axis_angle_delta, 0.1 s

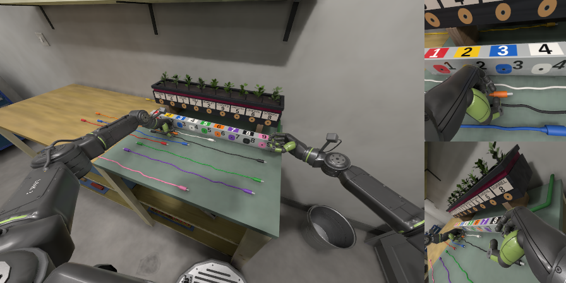R 565 -122 110, -3 98 -21, 100 3 -1, 8, tips 17 30 106, 18 64 107, 6 44 74, -10 40 66, -22 39 60. L 661 347 -1, 5 -46 -89, -97 -23 6, 4, tips 17 -32 107, 18 -60 108, 6 -43 74, -10 -40 66, -22 -39 59. Base. Camera 103 17 506, 72 14 -68, 20 -98 0

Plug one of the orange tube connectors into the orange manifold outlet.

right position: 0.0 0.0 0.0; gripper: 0.9; thumb: 0.0 -0.1 0.0; index: 0.0 0.0 0.0; middle: 0.0 0.0 0.0; ring: 0.0 0.1 0.0; little: 0.0 0.0 0.0
left position: -0.1 -0.3 -0.4; rotation: -0.08 0.87 -0.49 1.3; gripper: 0.1; thumb: 0.0 -0.1 0.0; index: 0.1 0.4 0.0; middle: 0.0 0.0 0.0; ring: 0.0 0.0 0.0; little: 0.0 0.0 0.0
base: 0.0 0.0 0.0
